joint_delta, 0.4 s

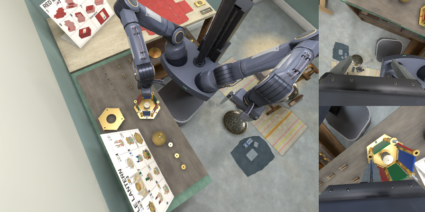R joints 9 44 53 98 -51 77 -72, 433 -50 128, -1 0 -100, 71 70 -1, 3. L joints -26 -20 -21 103 -27 97 3, 266 341 304, 0 0 -100, 0 -100 0, 110. Torso joints 477. Base. Camera 662 223 908, -27 -20 -94, -70 71 5

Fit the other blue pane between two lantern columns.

R501507493507492488505515 B500500500
